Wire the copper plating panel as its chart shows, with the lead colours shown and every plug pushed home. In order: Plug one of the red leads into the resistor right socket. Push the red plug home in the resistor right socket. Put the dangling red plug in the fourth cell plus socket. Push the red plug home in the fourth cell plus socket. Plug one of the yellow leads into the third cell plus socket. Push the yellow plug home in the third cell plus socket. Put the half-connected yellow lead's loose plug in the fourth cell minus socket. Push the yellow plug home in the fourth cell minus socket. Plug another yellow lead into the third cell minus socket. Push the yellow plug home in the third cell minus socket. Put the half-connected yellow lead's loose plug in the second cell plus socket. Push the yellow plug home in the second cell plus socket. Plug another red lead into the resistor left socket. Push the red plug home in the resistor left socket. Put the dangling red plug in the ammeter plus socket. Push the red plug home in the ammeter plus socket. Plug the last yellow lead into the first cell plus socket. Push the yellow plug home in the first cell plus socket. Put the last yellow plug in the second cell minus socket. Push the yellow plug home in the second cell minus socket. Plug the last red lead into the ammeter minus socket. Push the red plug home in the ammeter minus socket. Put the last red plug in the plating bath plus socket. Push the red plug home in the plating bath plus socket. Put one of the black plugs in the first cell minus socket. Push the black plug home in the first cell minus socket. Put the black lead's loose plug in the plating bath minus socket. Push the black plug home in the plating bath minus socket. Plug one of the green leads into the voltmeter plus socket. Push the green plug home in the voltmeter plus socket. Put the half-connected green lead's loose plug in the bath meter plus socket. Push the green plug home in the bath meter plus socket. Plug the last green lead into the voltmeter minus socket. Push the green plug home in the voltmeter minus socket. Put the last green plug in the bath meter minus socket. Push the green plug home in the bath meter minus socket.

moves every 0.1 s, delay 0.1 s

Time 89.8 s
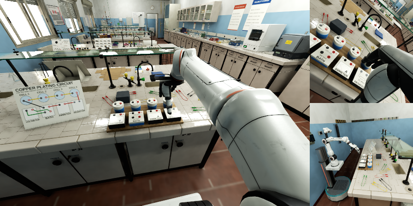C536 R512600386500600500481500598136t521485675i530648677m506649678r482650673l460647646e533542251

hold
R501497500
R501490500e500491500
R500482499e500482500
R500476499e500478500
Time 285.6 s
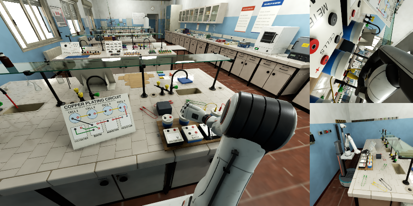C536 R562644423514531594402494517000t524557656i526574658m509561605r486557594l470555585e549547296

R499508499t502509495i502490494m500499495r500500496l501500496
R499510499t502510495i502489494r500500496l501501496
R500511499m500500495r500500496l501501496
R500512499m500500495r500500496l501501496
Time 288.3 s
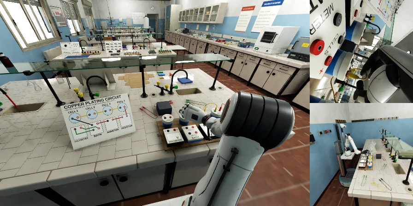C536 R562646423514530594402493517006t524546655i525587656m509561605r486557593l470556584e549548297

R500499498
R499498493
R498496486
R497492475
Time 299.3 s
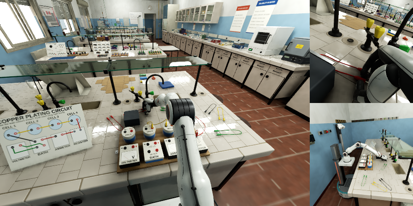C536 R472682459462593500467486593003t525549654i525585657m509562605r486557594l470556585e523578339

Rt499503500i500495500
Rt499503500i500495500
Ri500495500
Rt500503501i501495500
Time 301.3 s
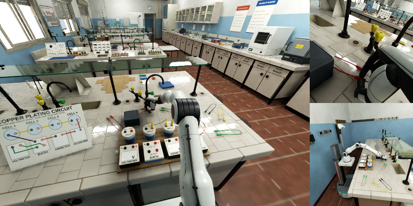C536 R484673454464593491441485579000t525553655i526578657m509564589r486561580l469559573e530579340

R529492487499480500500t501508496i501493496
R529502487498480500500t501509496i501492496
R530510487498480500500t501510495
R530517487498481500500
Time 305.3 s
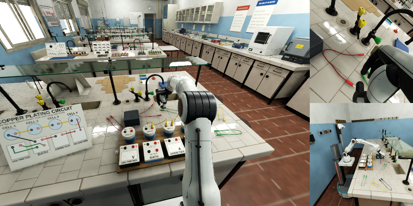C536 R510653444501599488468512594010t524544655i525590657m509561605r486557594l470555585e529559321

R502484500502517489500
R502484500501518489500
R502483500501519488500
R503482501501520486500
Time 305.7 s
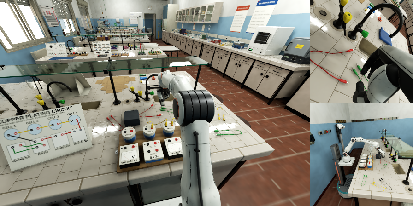C536 R511646444512599488497513599010t524544655i525590657m509561605r486557594l470555585e524557318

R503480502501521486500
R504480503501522486500
R504480503502522485500
R504482502502520486500
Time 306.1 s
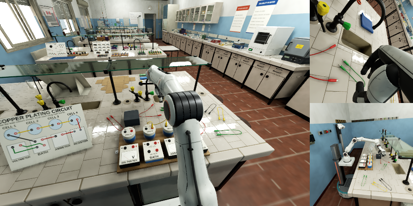C536 R513637445526595484531507595010t524544655i525590657m509561605r486557594l470555585e517561322

R503485501501516489500
R502488500500513492500
R501491499500510493500
R501494499500508495500
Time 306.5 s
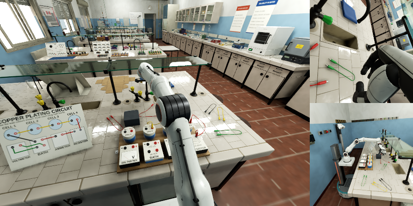C536 R515631445534592480552499585010t524544655i525590657m509561605r486557594l470555585e512568328

hold
hold
hold
hold
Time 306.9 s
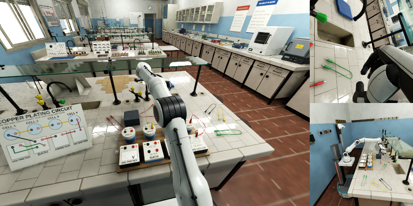C536 R515631445535591479554499584010t524544655i525590657m509561605r486557594l470555585e511570329

B500503500
B500513500
R500499498 B501529500
B501543499
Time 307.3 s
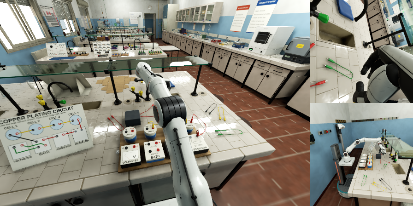C536 R514631445535591479554499584010t524544655i525590657m509561605r486557594l470555585e510570329

B501550499
B501550500
B500542500
B500528500
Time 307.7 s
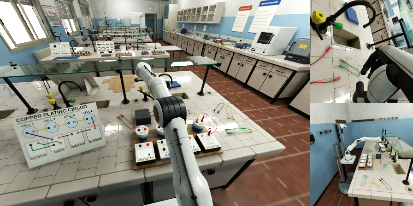C536 R515631445535591479554499584010t524544655i525590657m509561605r486557594l470555585e512570329

B500512500
hold
hold
hold
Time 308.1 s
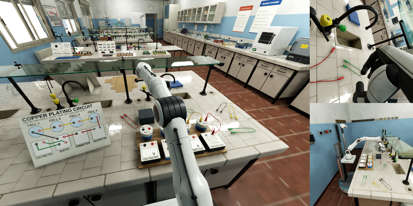C536 R515631445535591479554499584010t524544655i525590657m509561605r486557594l470555585e511570329

hold
hold
hold
R502503499503505501500
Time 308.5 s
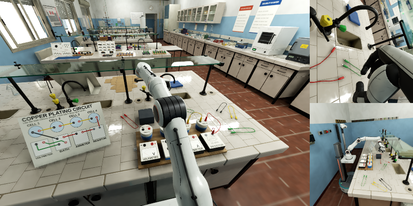C536 R515631445535591479554499584010t524544655i525590657m509561605r486557594l470555585e511570329

R504508499506511502500
R506513498507516502500
R507515498509519502500
R507518499511522502500
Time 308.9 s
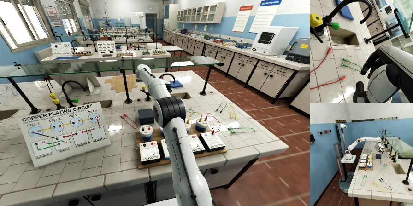C536 R516637445528594482571492570010t524544655i525590657m509561605r486557594l470555585e511572331

R508520498513525503500
R509522498513526503500
R509521498513526503500
R509522498513527503500
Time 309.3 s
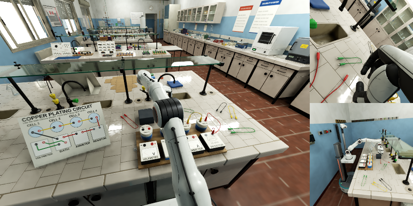C536 R519646445518598493593486535010t524544655i525590657m509561605r486557594l470555585e510577335

R509522497513527503500
R508523497513527503500
R508522497513527503500
R508522497513527503500
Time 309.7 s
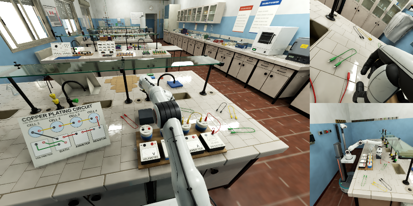C536 R522656446513599508599488491010t524544655i525590657m509561605r486557594l470555585e510583339

R508522497512526503500
R507521497512525503500
R506520498511523503500
R505516498509519503500
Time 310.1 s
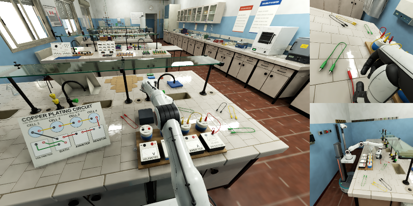C536 R525666446514597522588498452010t524544655i525590657m509561605r486557594l470555585e511591344

R505513498508515502500
R504509498506512502500
R502507498504509502500
R501503498502505501500
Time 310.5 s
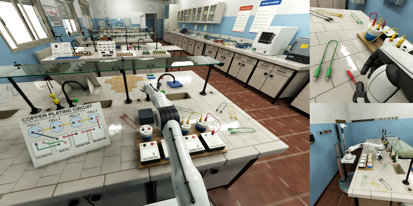C536 R526671446517595528577505436010t524544655i525590657m509561605r486557594l470555585e512594345

hold
hold
R501499499
R503500500501500500500
R510507503503503498500
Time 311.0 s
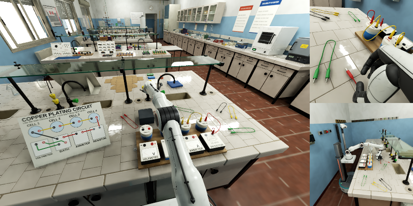C536 R527671446517594528576506435010t524544655i525590657m509561605r486557594l470555585e512594346

R518513507504506496500
R521519509504506495500
R519520508505505495500
R513516505504504496500
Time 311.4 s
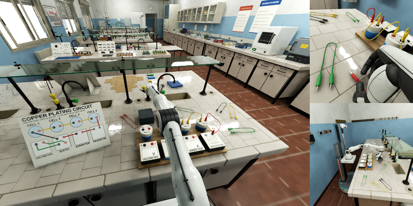C536 R535679449526591532570505429010t524544655i525590657m509561605r486557594l470555585e513602349

R508510502503503498500
R504504500
hold
hold
